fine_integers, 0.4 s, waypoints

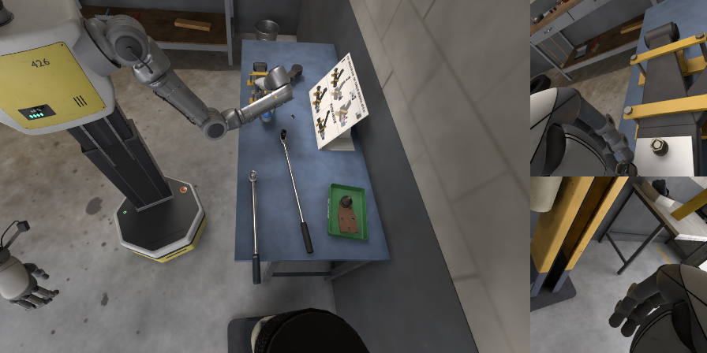R 486 -226 193, 0 0 -100, 99 17 0, 43, tips 14 21 134, 25 81 135, 7 80 136, -11 81 131. L -7 731 135, 1 0 -100, 99 15 1, 9, tips 17 -38 134, 26 -65 136, 7 -62 134, -11 -46 60. Base. Camera 826 250 1025, -42 28 -87, 45 89 7
48563,-22582,19326,-20231,-24034,-11,4306,1372,2104,13408,2505,8051,13502,653,8007,13553,-1129,8105,13093,-718,73143,13521,20456,23787,148,925,1651,-3797,13383,2608,-6450,13564,661,-6235,13392,-1119,-4620,5976,0,0,0

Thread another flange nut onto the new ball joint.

48535,-22585,19371,-20222,-24020,-59,4322,1350,2013,13451,2507,8047,13505,653,8095,13563,-1132,8100,13095,-1325,72536,11710,19540,24567,-15,0,1641,-5052,13005,2403,-5497,13251,662,-5947,13287,-1117,-4623,5969,-7,-5,4
